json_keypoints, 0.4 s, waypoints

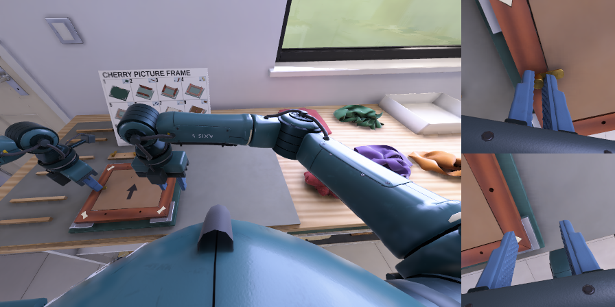R 343 140 940, 0 0 -100, -9 -100 0, 46. L 392 413 884, 0 0 -100, -50 -87 0, 11. Base. Head -4 48. Camera 108 -5 1321, 67 -5 -74, -7 -100 0
{"right": {"points": [343.7, 140.3, 1060.3, 346.0, 172.9, 940.2, 340.3, 107.1, 940.4]}, "left": {"points": [392.4, 412.9, 1004.1, 384.8, 399.4, 884.1, 400.1, 426.0, 884.1]}, "base": [0.0, 0.0, 0.000], "head": [-0.068, 0.834]}

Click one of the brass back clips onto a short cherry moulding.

{"right": {"points": [343.8, 140.4, 1060.3, 346.1, 172.9, 940.2, 340.4, 107.1, 940.4]}, "left": {"points": [392.7, 412.8, 990.9, 387.6, 403.9, 870.9, 397.7, 421.5, 870.9]}, "base": [0.0, -0.1, 0.000]}
